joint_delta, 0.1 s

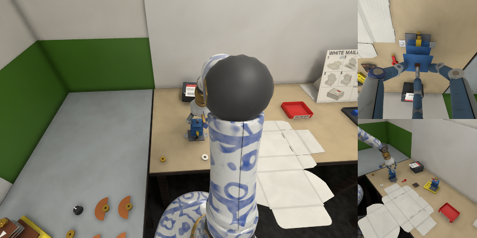R joints -5 16 -20 116 13 33 -75, 516 -90 117, 28 -4 -96, 59 79 14, 41, tips 0 -32 147, 26 20 146, -19 11 144. Torso joints 487. Base. Head -15 47. Camera 17 131 691, 66 -17 -73, -26 -97 0

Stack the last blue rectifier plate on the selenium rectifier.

R488509491506496485536485t500507498i494493498m498500501 B500500500
